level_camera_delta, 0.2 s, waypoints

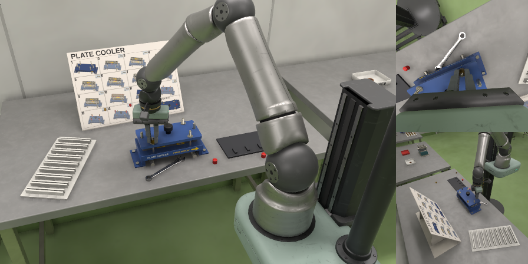R -140 752 1036, 0 100 0, -100 0 1, 12. Camera 856, 1 57 82, 100 -2 0

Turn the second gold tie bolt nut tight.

R499500500500521500488
